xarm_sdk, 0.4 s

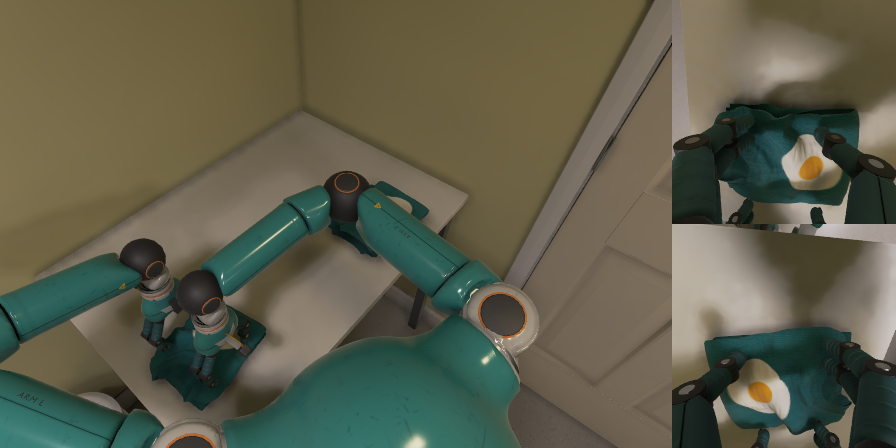R 333 159 832, -1 1 -100, -53 85 1, 83, tips 0 -51 146, 12 49 147, -12 49 147. L 444 233 831, 0 1 -100, 53 -84 -1, 65, tips 0 42 146, 12 -41 147, -12 -40 147. Base. Camera -85 124 1646, 60 -29 -75, -43 -90 1
right.set_servo_cartesian([333.4, 158.9, 832.0, 179.4, -0.4, -148.1])
right.set_gripper_position(563)
right.move_thumb(0.0, -51.2, 145.8)
right.move_index(11.5, 49.5, 146.6)
right.move_middle(-11.5, 49.3, 146.6)
left.set_servo_cartesian([443.5, 233.0, 830.8, -179.3, -0.4, 32.3])
left.set_gripper_position(439)
left.move_thumb(0.0, 41.8, 145.6)
left.move_index(11.5, -40.6, 146.9)
left.move_middle(-11.5, -40.3, 147.1)
base.move(0.0, 0.0, 0.0)

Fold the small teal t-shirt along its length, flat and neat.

right.set_servo_cartesian([336.7, 153.2, 811.2, 179.1, -0.1, -148.0])
right.set_gripper_position(571)
right.move_thumb(0.0, -51.7, 145.8)
right.move_index(11.5, 50.2, 146.6)
right.move_middle(-11.5, 50.1, 146.5)
left.set_servo_cartesian([447.6, 227.6, 809.7, -179.3, -0.4, 32.3])
left.set_gripper_position(569)
left.move_thumb(0.0, 51.2, 145.4)
left.move_index(11.5, -50.0, 146.7)
left.move_middle(-11.5, -50.5, 146.9)
base.move(0.1, 0.2, 0.0)
